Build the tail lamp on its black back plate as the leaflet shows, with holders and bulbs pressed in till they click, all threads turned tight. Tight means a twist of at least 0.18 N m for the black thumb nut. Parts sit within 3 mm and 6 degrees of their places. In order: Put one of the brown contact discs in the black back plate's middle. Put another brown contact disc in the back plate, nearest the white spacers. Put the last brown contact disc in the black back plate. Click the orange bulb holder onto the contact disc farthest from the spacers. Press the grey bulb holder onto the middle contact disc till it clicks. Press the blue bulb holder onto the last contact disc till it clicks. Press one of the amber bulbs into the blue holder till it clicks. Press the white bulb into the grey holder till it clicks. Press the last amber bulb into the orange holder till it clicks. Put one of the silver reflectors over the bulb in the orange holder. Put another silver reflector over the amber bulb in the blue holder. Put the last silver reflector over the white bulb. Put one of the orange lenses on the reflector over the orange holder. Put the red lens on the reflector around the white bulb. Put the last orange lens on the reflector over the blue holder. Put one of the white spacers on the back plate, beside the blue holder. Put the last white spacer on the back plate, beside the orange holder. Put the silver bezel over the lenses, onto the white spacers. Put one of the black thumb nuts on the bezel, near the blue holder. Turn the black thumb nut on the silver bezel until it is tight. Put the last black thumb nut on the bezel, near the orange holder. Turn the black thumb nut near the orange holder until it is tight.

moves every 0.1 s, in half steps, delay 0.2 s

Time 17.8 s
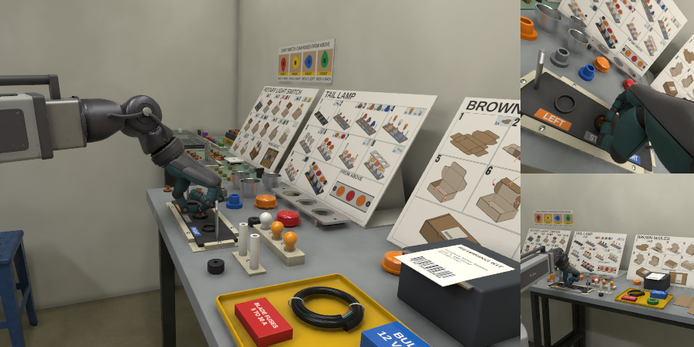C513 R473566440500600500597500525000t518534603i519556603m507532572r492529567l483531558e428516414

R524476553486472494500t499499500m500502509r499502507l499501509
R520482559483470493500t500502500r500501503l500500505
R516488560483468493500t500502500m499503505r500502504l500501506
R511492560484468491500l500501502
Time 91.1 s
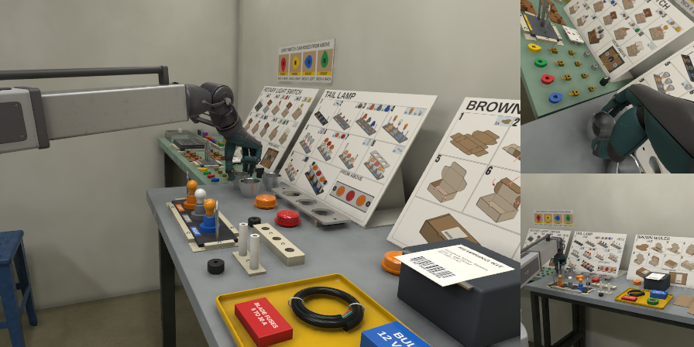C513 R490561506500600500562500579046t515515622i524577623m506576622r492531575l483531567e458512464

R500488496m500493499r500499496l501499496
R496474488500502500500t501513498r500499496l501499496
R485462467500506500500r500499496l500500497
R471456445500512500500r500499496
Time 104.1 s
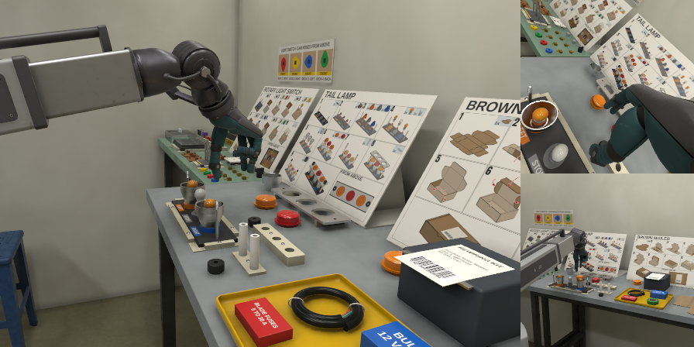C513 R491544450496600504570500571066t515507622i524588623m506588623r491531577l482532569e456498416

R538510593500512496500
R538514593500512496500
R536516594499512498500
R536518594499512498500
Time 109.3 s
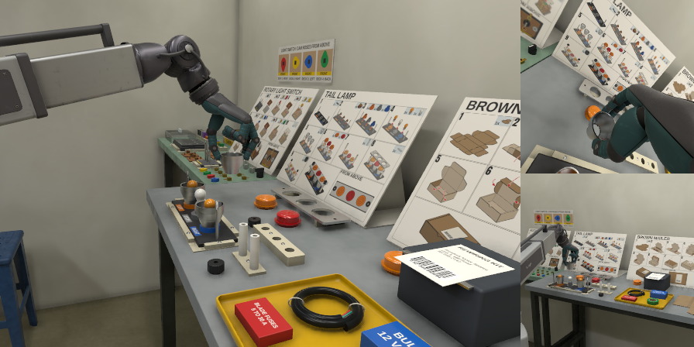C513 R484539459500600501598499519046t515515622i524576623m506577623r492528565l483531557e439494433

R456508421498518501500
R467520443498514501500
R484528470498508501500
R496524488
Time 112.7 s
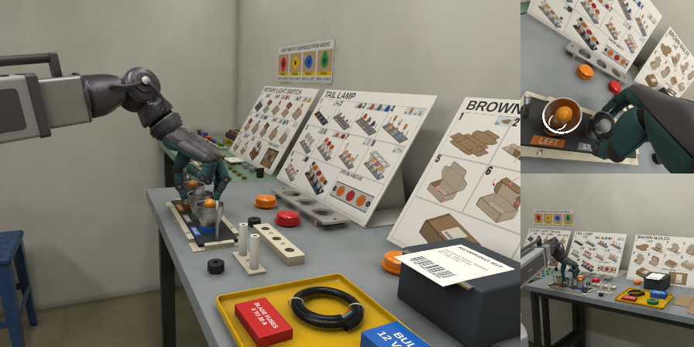C513 R473556441500600500600500504049t516514622i524577623m505578623r492529564l483531556e427508420

R504470500501502502500t500494500i500508500m500507500r500500503l500500502
R516468509501508502500t500493500i500509500m500508500r499501506l500500508
R529476521500518500500t500496500l500500510
R546490535500526500500i499503500m501503500l500500505
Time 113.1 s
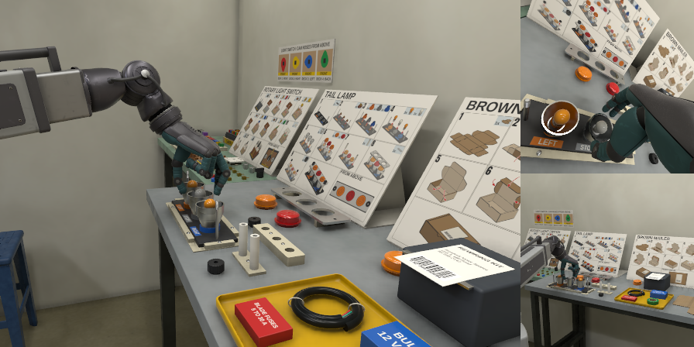C513 R474551441500600500600500503059t516509622i524583623m506583623r493529566l483531557e428504421

R559504543500534500500t499501500r500500505l500500505
R567514546500538500500r500500505l500500504
R567518546500538500500m500501500l500500504
R566520547500538500500r499501503l500501502
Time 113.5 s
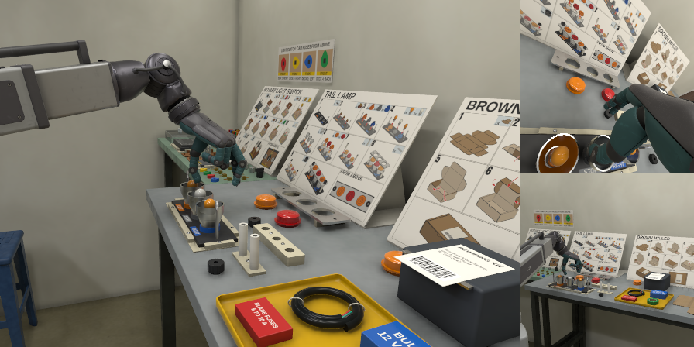C513 R484550449500600500598500481066t515507622i524588623m506587623r492530574l482531566e440503437

R565522545502538499500l500501502
R563524546502536499500
R559524543500534500500l500501502
R545518533500526500500
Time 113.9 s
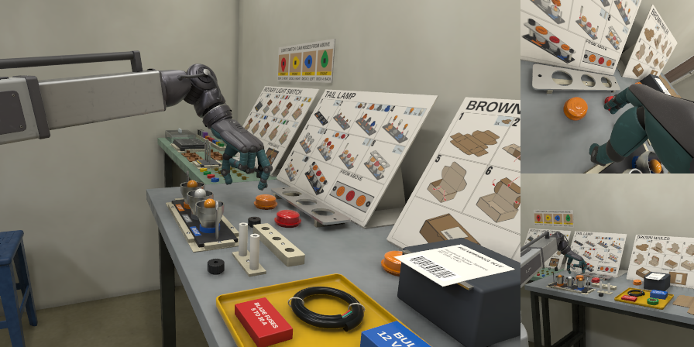C513 R498555460500600500588500453066t515507622i523588623m506588623r491531577l482531569e456507454

R527512522500516500500
R512504510
R504500503
hold
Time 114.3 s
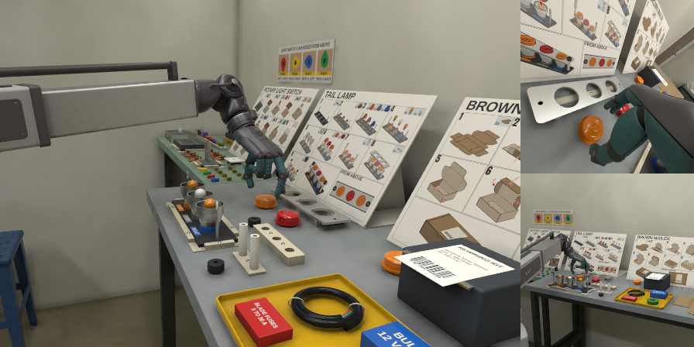C513 R507559467500600500579500439066t515507622i523588623m506588623r491531578l481532570e465509464

hold
R501508497t500502500i500501500m500498500
R502518499t500505500i500498500m500495500
R502524499
R502524499i500496500m500495500
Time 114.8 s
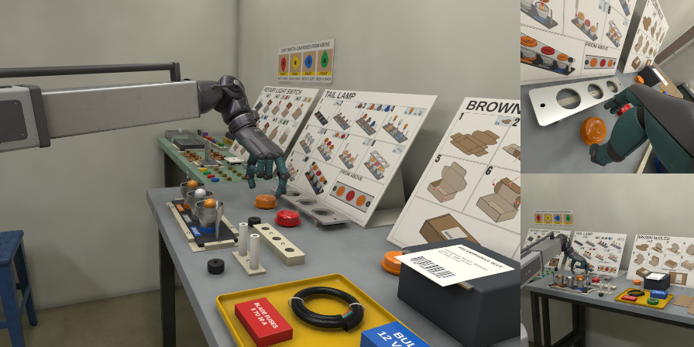C513 R507560467500600500579500439064t515508622i523588623m506587623r491531578l481532570e465511464

R502518499t500502500i500496500m500495500
R502510499i500496500m500495500
R499504498t500502500i500496500m500495500
Rt500503500i500496500m500495500
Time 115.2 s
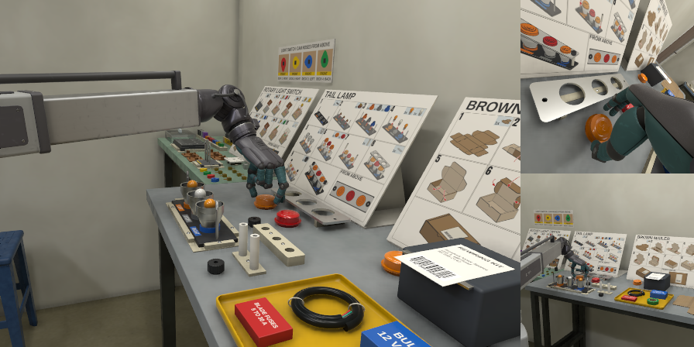C513 R507565467500600500579500439054t515512622i523583623m506580623r491531578l481532570e465515464

Rt500503500i500496500m500495500
Rt500503500i500497500m500496500
Rt500503500i500496500m500495500
Rt500503500i500495500m500498500
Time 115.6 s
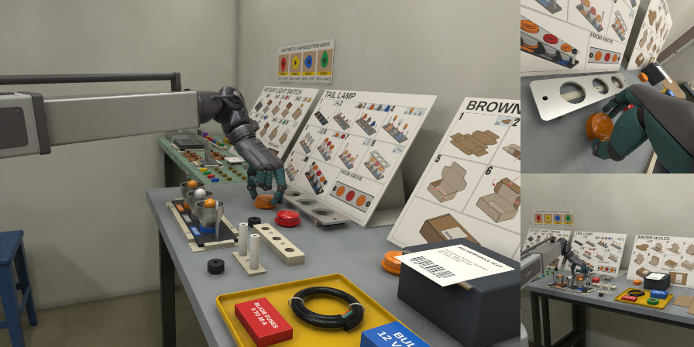C513 R507565467500600500579500439046t515515622i523578623m506574623r491531578l481532570e465515464

Rt500498500i500494500m500501500
Ri500494500
Rt500504499i500498500m500498500
Rt501512498i500498499m500495499r500500498l501500499
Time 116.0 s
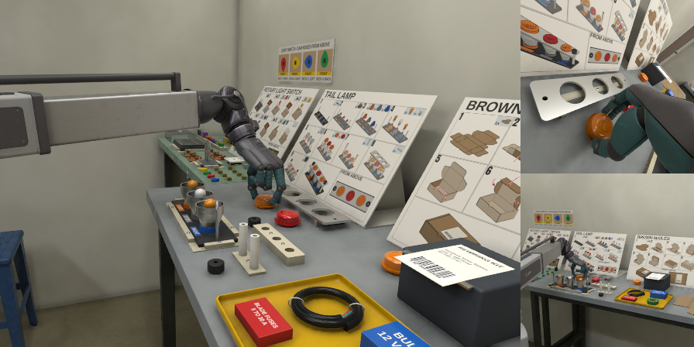C513 R507565467500600500579500439044t515515623i523573623m506574623r491531578l481532570e465515464

Rt501518497i500495499m500492498r501499496l502499496
Rt501512498i500495499m500495498
R502498499t501511498i499493499m500494498r500499496l502500496
R499486498r500499496l502500496
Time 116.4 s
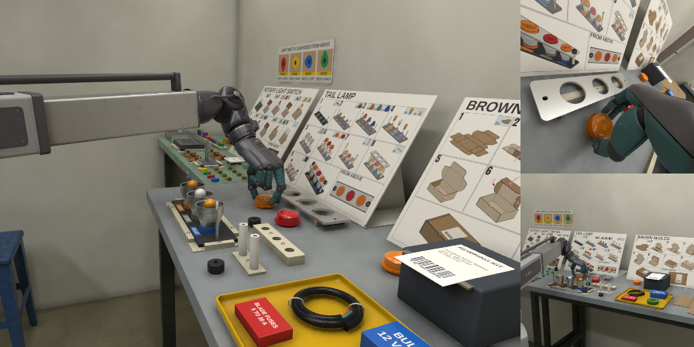C513 R507565467500600500579500439040t515517622i524573623m506572623r492531576l482531567e465515464

R494474497500496500500t501513497r500499496l501500496
R471464493500486500500t501514497i499493499m500493498r500499496l501499496
R448456487500474500500r500499496l500499496
R433452481500466500500i499492499r500499496l500500497
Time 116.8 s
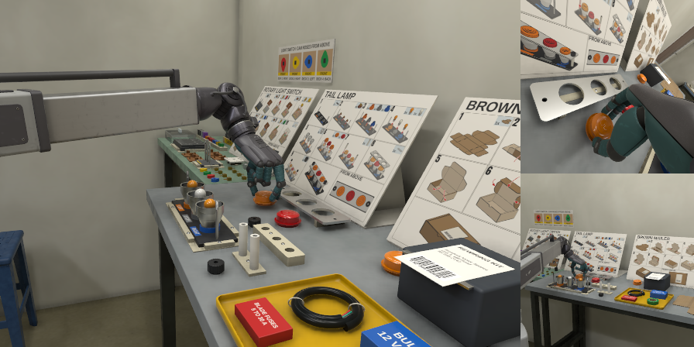C513 R505561467500600500581500441040t515517622i524573623m506572623r492529572l484531562e461511462

R430456478500464500500r500499496
R427460478500464500500r500500496l500501498
R425466479500462500500
R425470479500462500500
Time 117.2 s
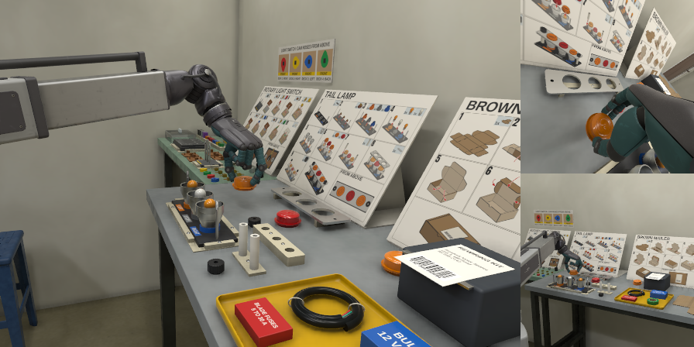C513 R490551463500600500593500463040t515517622i524573623m506572623r492528567l483531558e443503450

R428476479501464502500r500500497
R435486480501466502500
R444500484500470500500
R465514489500482500500
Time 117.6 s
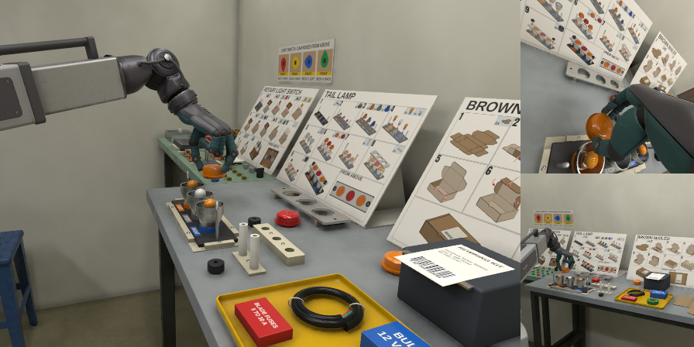C513 R474545459500600500600500491040t515517622i524573623m506572623r492528565l483531557e427499438

R484522495501492502500
R497516499
hold
hold
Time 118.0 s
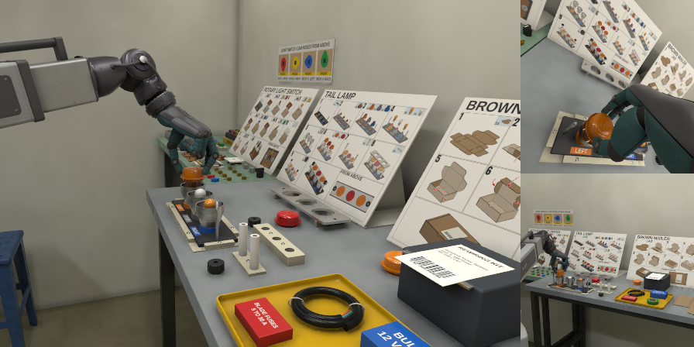C513 R467548457500600500600500503040t515517622i524573623m506572623r492528564l483531556e422502434

hold
R500500496
R497502495
R500504496
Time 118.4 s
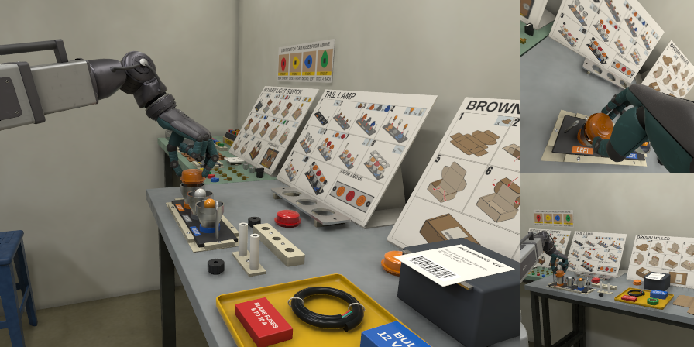C513 R467548457500600500600500503040t515517622i524573623m506572623r492528564l483531556e422502434

R502504499
R502506499
R502510499
R502508499
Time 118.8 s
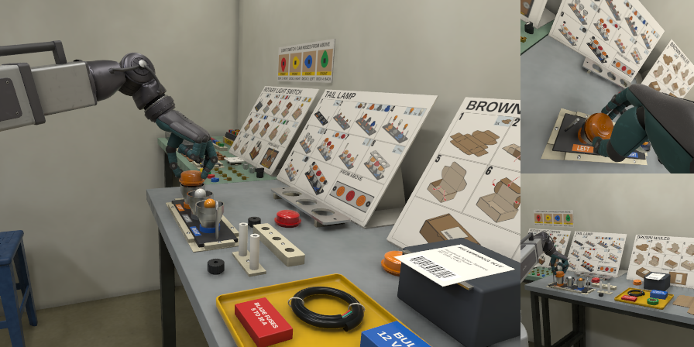C513 R466550457500600500600500503040t515517622i524573623m506572623r492528564l483531556e422503434

R502506499
R501504497
R503504496
R504502498
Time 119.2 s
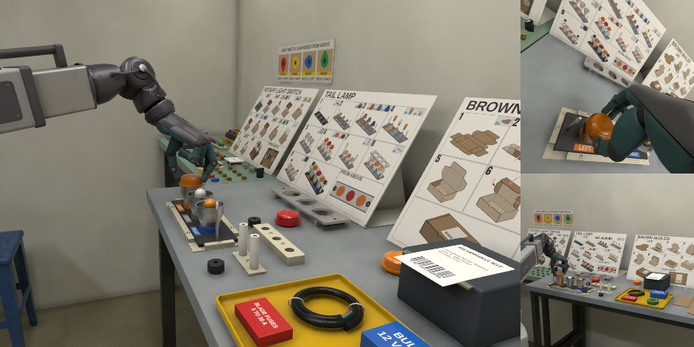C513 R466551457500600500600500503040t515517622i524573623m506572623r492528564l483531556e422504433

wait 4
Rt501507499i499496499m500496499r500500499
R502498499t499500500i500499500m500499500r500500499
Rt500499500i500501500m500501500r499500500
R501498497r499500500
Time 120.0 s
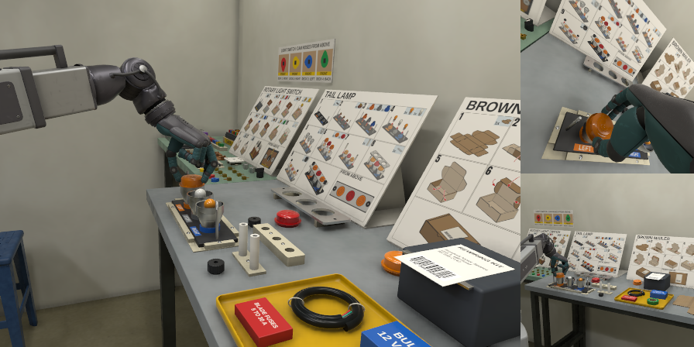C513 R467551457500600500600500503041t515516622i524573623m506572623r492528564l483531556e422504434

R501496497t501500500i500501500m500501500r500500499
R502492499t500499500i500501500m500501500r500500499
R502482499t500495500i500506500m500506500r501500500l500500501
R505470497t500492500i500510500m500511500r500501506l500500502
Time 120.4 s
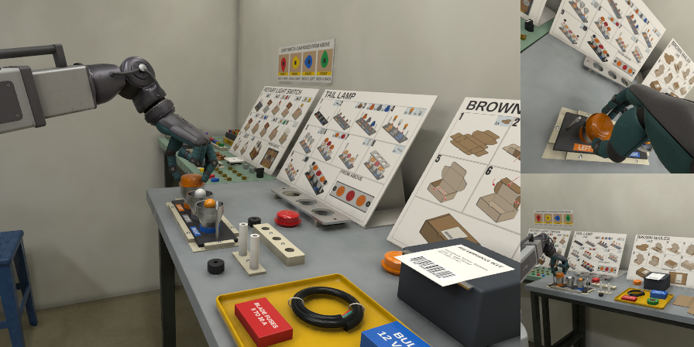C513 R466550457500600500600500503044t515515622i524575623m506574623r492528565l483531557e422504434

R521468489500508500500i500510500m500511500l499500507
R544476481500516500500t500497500r499502509l500500510
R569492472500526500500t500501500r499502508l500501509
R587510468500534500500t500501500r499501503l500500505
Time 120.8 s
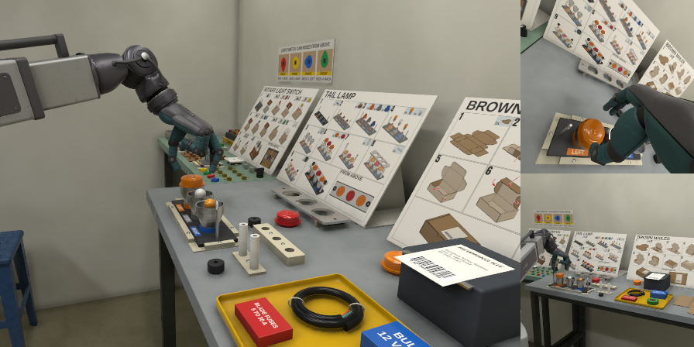C513 R471544455500600500600500497063t515507622i524585623m506586623r492529572l482531563e426499434

R598522466500538500500r500501503l500501503
R599528465500538500500l500501502
R598534466500538500500l500501502
R596536467500538500500l500501502
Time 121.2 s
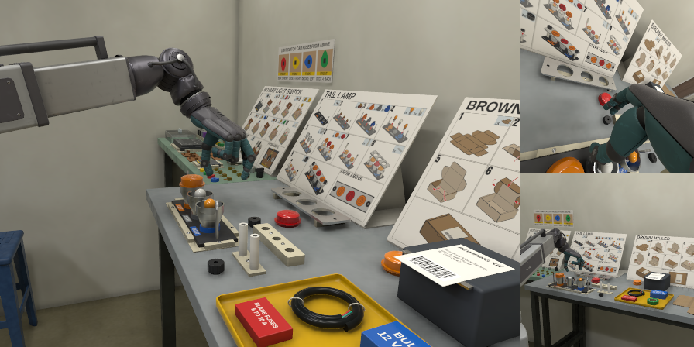C513 R491548448500600500596500470062t515508622i524586623m506586623r492531578l482532569e445501436

R597536469499538498500
R591534470499534498500
R568528475499526498500l500500501
R543518484500518500500
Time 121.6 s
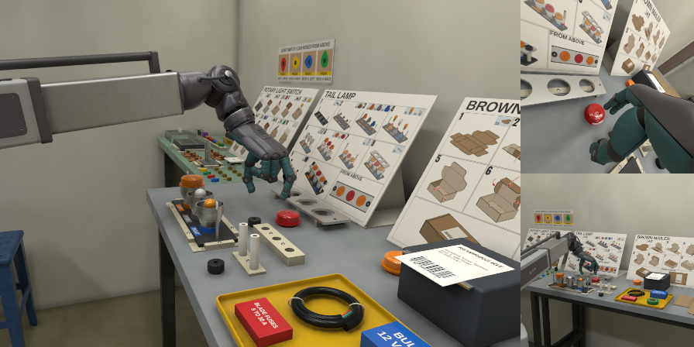C513 R512556442500600500584500445062t515508622i524586623m506586623r492531578l482533570e467507439

R522510491
hold
hold
hold
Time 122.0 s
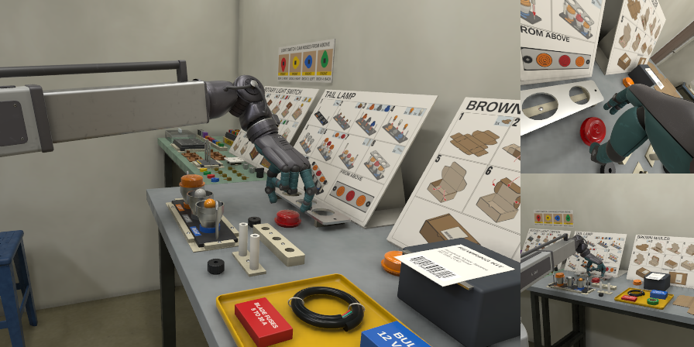C513 R518559440500600500579501438062t515508622i524586623m506586623r492531578l482532570e473510439

R500508500t500504500i500496500m500497500
R500516500t500505500i500495500m500495500
R500522500i500495500m500495500
R500524500t500503500i500495500m500495500
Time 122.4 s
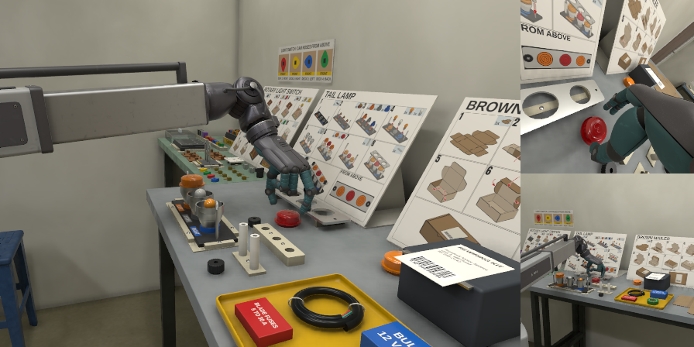C513 R518561440500600500579500439057t515511622i524583623m506584623r492531578l482532570e473511439

R502520499i500495500m500495500
R502512499t500502500i500495500m500495500
Rt500503500i500495500m500495500
Rt500503500i500495500m500495500
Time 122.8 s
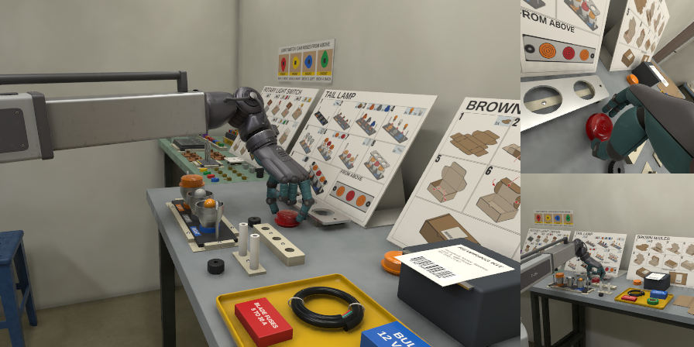C513 R518565440500600500579500439047t515515622i524577623m506577623r492531578l482532570e473515439

Rt500503500i500495500m500495500
Rt500499500i499500500m500495500
Rt500504500i500498500m500499500
Rt500510498i500496499m500498499r500499497l501500498
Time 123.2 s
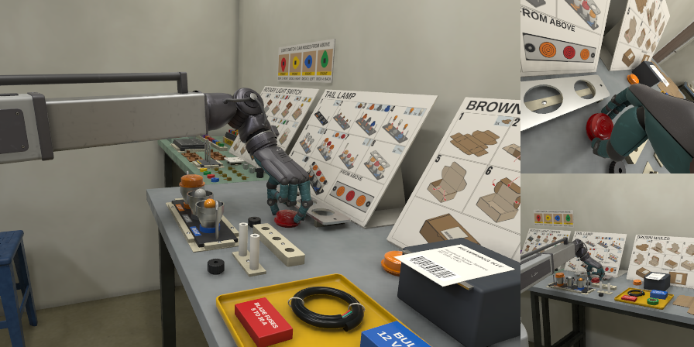C513 R518565440500600500579500439043t515515622i524573623m506573623r492531578l482532570e473515439

Rt501516497i499493499m500496498r500499496l501499496
Ri499493499m500494498r500499496l502499496
Rt501514497i499491499m500492498r500499496l502499496
Rr500499496l501499496
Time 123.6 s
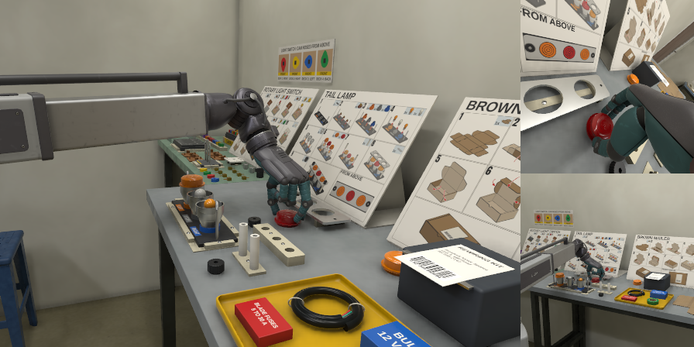C513 R518565440500600500579500439041t515517622i524573623m507573623r492530575l483532567e473515439

Rr500499496l501499496
Rt501515497r500499496l501499496
R502498499r500499496l501500496
R499486498r500499496
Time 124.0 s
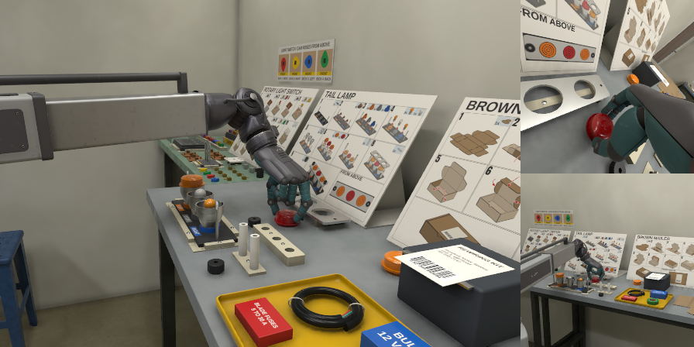C513 R518565440500600500579500439040t515517622i524573623m507572623r492529571l484530562e473515439

R490474498500496500500r500499496
R469464501500486500500r500500496l500500498
R445458502500474500500
R428454500500466500500
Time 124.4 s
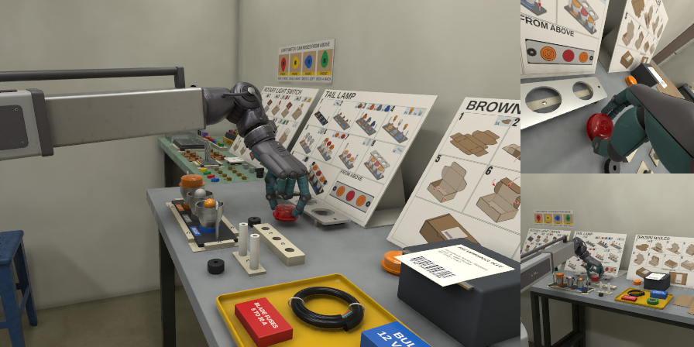C513 R514560440500600500582500443040t515517622i524573623m507572623r492528567l484530558e469511438

R418458498500464500500t502515497m499493498r500500497l500501500
R418462498500464500500
R418466498500462500500
R418468498500462500500
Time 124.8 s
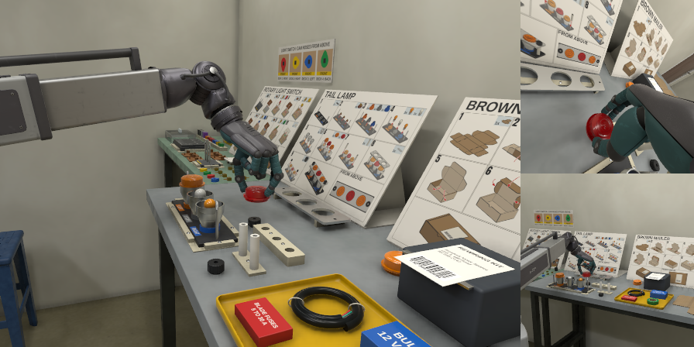C513 R497551441500600500594500466040t516517622i524573623m506572623r492528565l483531556e450503431

R419476497500462500500
R427486498499466503500
R436498500499470503500
R460512501501480502500
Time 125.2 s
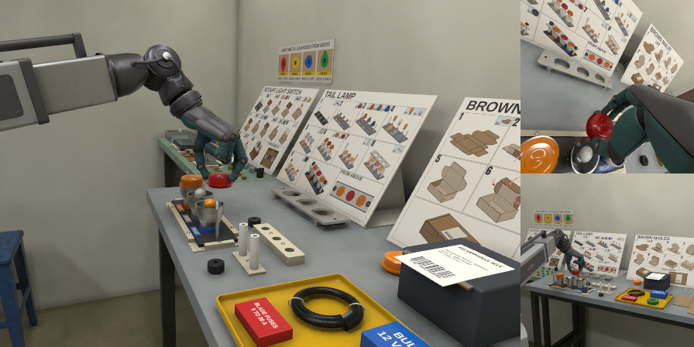C513 R479545440501600499600499494040t516517622i524573623m506572623r492528564l483531556e432500423

R484522499
R497516499501498502500
R501506497
hold
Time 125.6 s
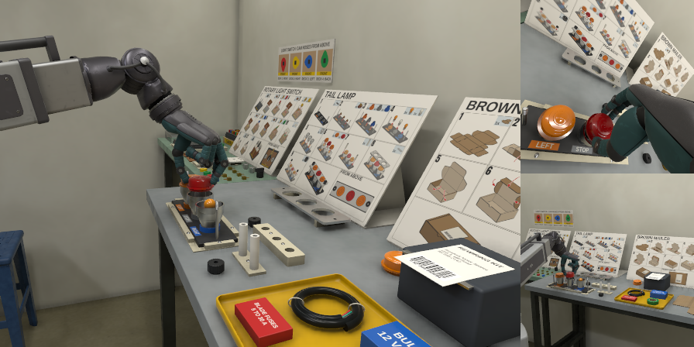C513 R473548441500600500600500503040t516517622i524573623m506572623r492528564l483531556e427502420

R502500499
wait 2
R501502497
R501506497
R502508499
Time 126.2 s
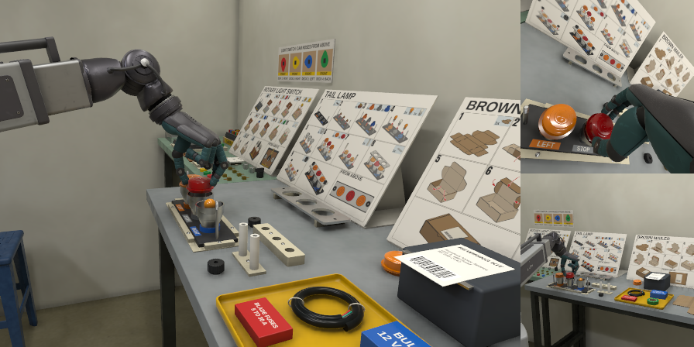C513 R473549441500600500600500503040t516517622i524573623m506572623r492528564l483531556e427503420

R502510499
R502510499
R501506497t500515497r499501498
R501504497
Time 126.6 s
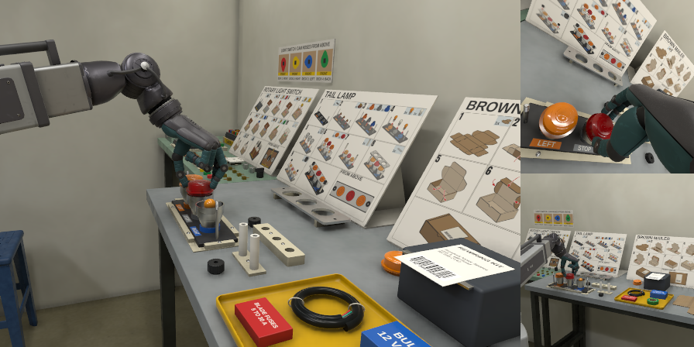C513 R473551441500600500600500503040t516517622i524573623m506572623r492528564l483531556e427504420

hold
R504502498
hold
hold
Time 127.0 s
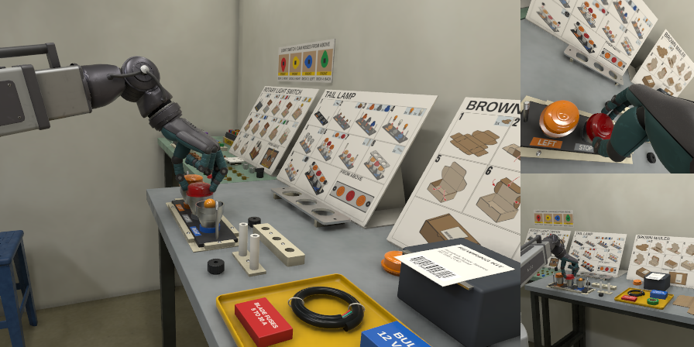C513 R473551440500600500600500503040t515517622i524573623m506572623r492529564l483531556e427505420

hold
R502500499t501507499i499496499m500497499r500500499
R502498499t500499500i500499500m500499500r501500500l501500500
Ri500501500m500501500r499500500l500500499
R501498497r499500500l499500500
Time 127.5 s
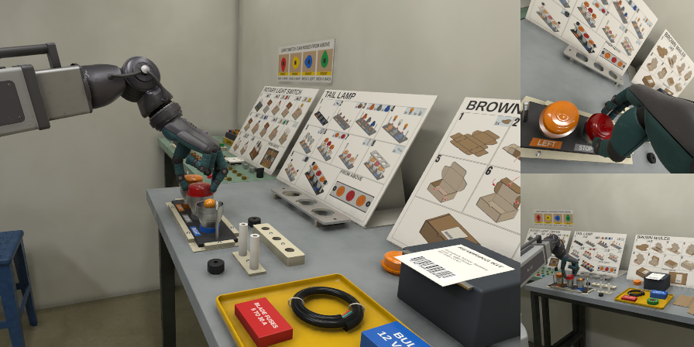C513 R473551441500600500600500503042t515516622i524573623m506573623r492529564l483531556e427505420

R501496497t500499500i500501500m500501500l500500501
R502494499i500501500m500501500l500500501
R502484499t500495500i500505500m500505500l501500501
R504470495t500493500i500510500m500510500r500500503l500500507
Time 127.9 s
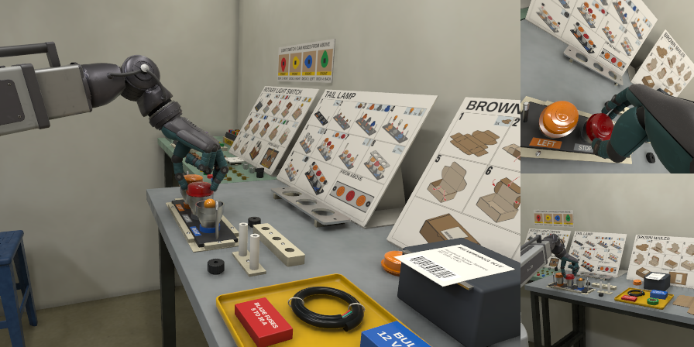C513 R473551441500600500600500503045t515514622i524575623m506574623r492529565l482531556e427504420

R519462488500496500500t500493500i500511500m500511500r500501510l501499508
R538462478500490500500t500497500l500500506
R562474463500486500500t500501500r500502506l500501507
R581488452500482500500r500502504l500502507
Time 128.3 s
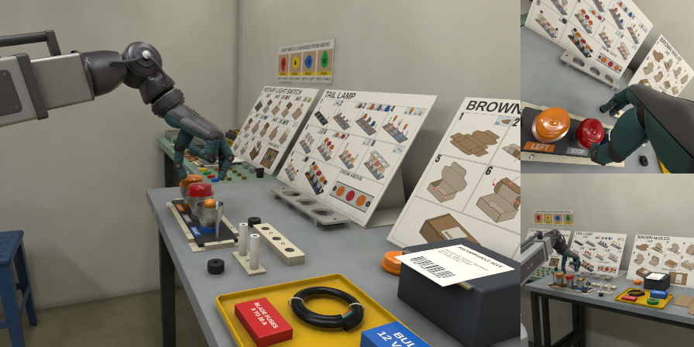C513 R477543438500600500600500507063t515507622i524586623m506585623r492529573l483531563e430498417

R590498448500480500500t500501500r500501503
R589506446500478500500
R589510446501478497500l500500502
R589514446501480497500
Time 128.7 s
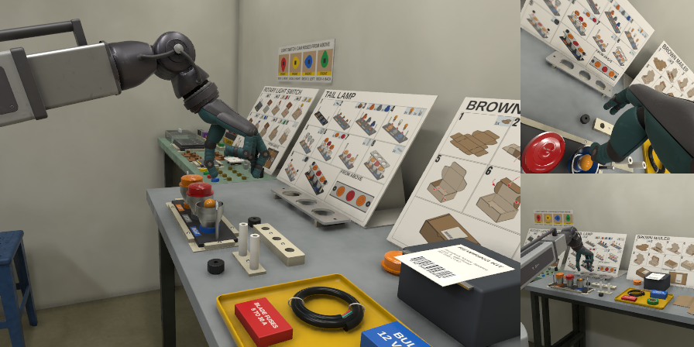C513 R495542428499600500598501522063t515509622i524587623m506586623r492531578l482532569e448497406

R588516444500480500500
R588518444500480500500
R589520446499480498500
R588520449501480497500
